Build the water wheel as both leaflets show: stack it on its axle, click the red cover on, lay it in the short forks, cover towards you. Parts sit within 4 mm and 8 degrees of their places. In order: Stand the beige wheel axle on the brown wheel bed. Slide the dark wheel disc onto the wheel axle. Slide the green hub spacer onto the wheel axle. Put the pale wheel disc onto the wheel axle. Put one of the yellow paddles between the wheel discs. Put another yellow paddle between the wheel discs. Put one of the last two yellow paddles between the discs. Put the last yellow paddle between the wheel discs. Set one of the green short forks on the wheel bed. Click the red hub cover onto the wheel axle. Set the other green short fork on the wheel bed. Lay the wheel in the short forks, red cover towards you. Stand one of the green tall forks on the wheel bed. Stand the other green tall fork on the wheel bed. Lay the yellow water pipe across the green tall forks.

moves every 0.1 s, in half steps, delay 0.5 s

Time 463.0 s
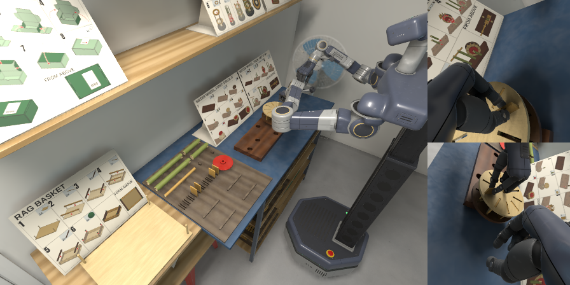C542 R640696596500600500420500440006t515532624i516561626m506544574r490540566l478539559e722677586 L608713560501600505499505400000t515461625i516445626m507456568r490459561l478460555e572661460

Lt500501500i500499500
Lt500502500i500498500
Lt500502500i500498500
hold
Lm500500501r500500501l500500501
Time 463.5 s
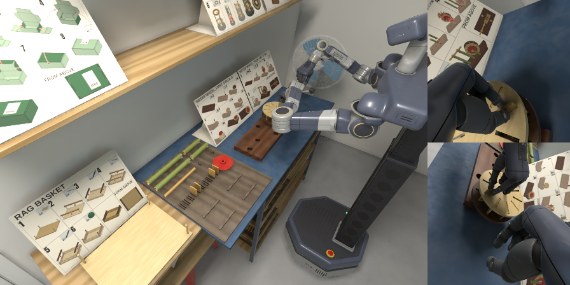C542 R640696596500600500420500440006t515532624i516561626m506544574r490540566l478539559e722677586 L608713560501600505499505400000t515462625i516446626m507456568r490459561l478460555e572662460

Lt500499499i500500499m500500502r500500502l500501502
R500498496 L500496496t500501499i500498499l501501503
R491498491500498500500 L500488496t500504499i499495499m500500502r500500502l501501503
R479500483 L501474497m500500502r500500502l500500502
R458500473500496500500 L499450498t500503500m500500502r500500502
